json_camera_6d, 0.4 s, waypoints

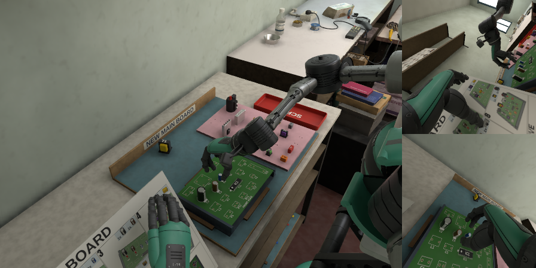R 44 107 886, -4 77 64, -74 -46 50, 33, tips 15 21 125, 23 75 127, 6 64 122, -10 40 65, -21 39 59. L -72 193 630, -38 2 93, -15 98 -8, 96, tips 15 12 123, 21 -106 124, 4 -106 125, -13 -107 122, -28 -104 102. Base. Camera 765, -3 -78 -63
{"right": {"position": [0.044, 0.107, 0.886], "rotation": [-0.676, 0.453, -0.582, -0.736, -0.457, 0.499], "gripper": 0.033, "thumb": [0.015, 0.021, 0.125], "index": [0.023, 0.075, 0.127], "middle": [0.006, 0.064, 0.122], "ring": [-0.010, 0.040, 0.065], "little": [-0.021, 0.039, 0.059]}, "left": {"position": [-0.072, 0.193, 0.630], "rotation": [0.914, 0.172, 0.367, -0.154, 0.985, -0.080], "gripper": 0.096, "thumb": [0.015, 0.012, 0.123], "index": [0.021, -0.106, 0.124], "middle": [0.004, -0.106, 0.125], "ring": [-0.013, -0.107, 0.122], "little": [-0.028, -0.104, 0.102]}, "base": [0.000, 0.000, 0.000]}

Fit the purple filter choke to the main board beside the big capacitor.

{"right": {"position": [0.044, 0.107, 0.886], "rotation": [-0.676, 0.453, -0.582, -0.736, -0.457, 0.499], "gripper": 0.072, "thumb": [0.015, -0.012, 0.123], "index": [0.016, 0.105, 0.124], "middle": [0.005, 0.043, 0.076], "ring": [-0.010, 0.040, 0.066], "little": [-0.021, 0.039, 0.059]}, "left": {"position": [-0.072, 0.193, 0.630], "rotation": [0.914, 0.173, 0.367, -0.154, 0.985, -0.080], "gripper": 0.096, "thumb": [0.015, 0.012, 0.123], "index": [0.021, -0.106, 0.124], "middle": [0.004, -0.106, 0.125], "ring": [-0.013, -0.107, 0.122], "little": [-0.028, -0.104, 0.102]}, "base": [0.000, 0.000, 0.000]}
